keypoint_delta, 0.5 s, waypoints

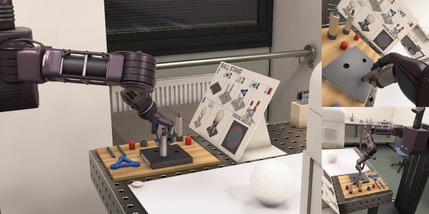R -7 509 1403, 0 100 0, 94 0 33, 16, tips 13 25 104, 20 53 105, 6 54 106, -8 35 48, -18 35 44. Base. Camera 596, -1 27 96, 100 3 0

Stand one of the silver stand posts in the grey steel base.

R499511500514500506487500497t500504499i500498500m500497499r500499501l501500500 B500500500
